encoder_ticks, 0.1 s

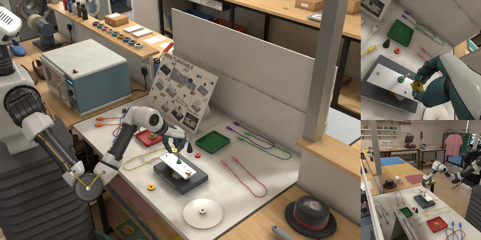R joints 17 40 120 38 -92 17, 475 -358 1028, 0 0 -100, 100 3 0, 17, tips 15 31 124, 23 63 125, 6 64 126, -10 42 56, -22 42 51. Torso joints 390. Camera -84 -1423 1955, 41 73 -55, 86 -51 -5
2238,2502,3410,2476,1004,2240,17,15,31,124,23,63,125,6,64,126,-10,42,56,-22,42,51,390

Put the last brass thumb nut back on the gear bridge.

2281,2304,3411,2297,902,2169,3,15,45,120,23,58,123,6,56,123,-10,44,56,-21,41,51,391
